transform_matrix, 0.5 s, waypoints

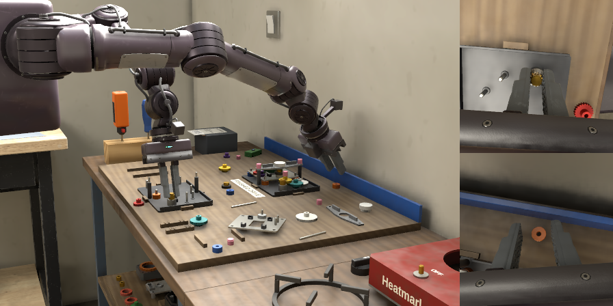R 795 -229 74, 57 5 -82, 9 -100 0, 32. L 370 -132 55, -4 -27 -96, -99 17 -1, 12. Base. Camera -254 -1377 487, 52 82 -24, 84 -54 -1
right matrix: 0.816 0.090 0.570 0.795 0.073 -0.996 0.052 -0.229 0.573 -0.001 -0.820 0.074; gripper: 0.032
left matrix: -0.166 -0.985 -0.041 0.370 -0.948 0.171 -0.269 -0.132 0.272 -0.006 -0.962 0.055; gripper: 0.012
base: 0.000 0.000 0.000

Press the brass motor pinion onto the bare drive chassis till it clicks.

right matrix: 0.817 0.090 0.569 0.796 0.073 -0.996 0.053 -0.230 0.572 -0.002 -0.821 0.072
left matrix: -0.165 -0.985 -0.043 0.370 -0.950 0.171 -0.261 -0.131 0.264 -0.002 -0.965 0.047; gripper: 0.000
